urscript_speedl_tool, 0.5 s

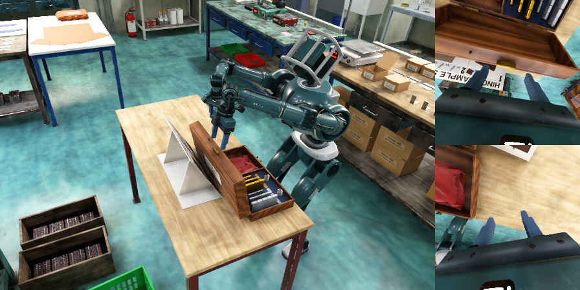R 15 886 1481, 0 100 0, -82 0 57, 56. L 20 748 1066, -19 98 -9, 43 0 -90, 76. Base. Camera 1066, 1 58 81, 100 -2 0

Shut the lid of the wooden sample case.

speedl(in_tool([0.000, 0.000, 0.000, 0.00, 0.00, 0.00]), a=5) # right
rq_move(124) # right
speedl(in_tool([0.000, -0.009, 0.073, 0.00, 0.00, 0.00]), a=5) # left
rq_move(78) # left
set_base([0.000, 0.000, 0.000])
